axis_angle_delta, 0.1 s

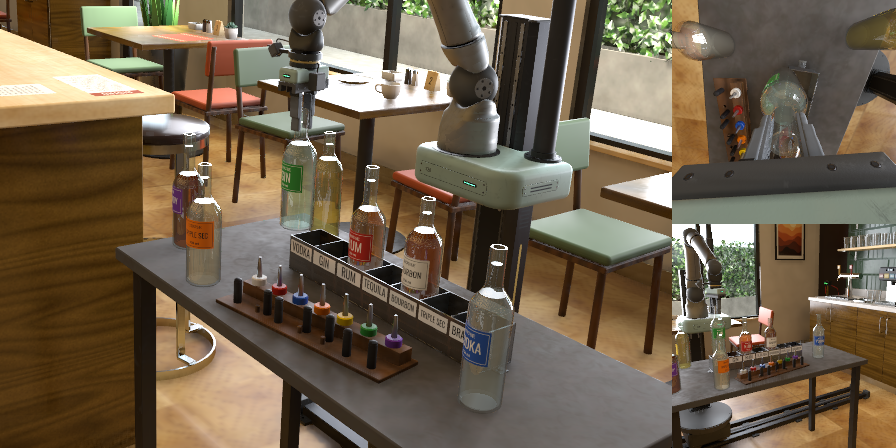R 531 -21 340, 0 0 -100, -97 -25 0, 27. Base. Camera 1636 1458 749, -60 -73 -32, -78 62 6

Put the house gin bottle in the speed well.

position: -2.5 4.6 0.4; rotation: 0.00 0.00 1.00 0.5; gripper: 0.0
base: 0.0 0.0 0.0
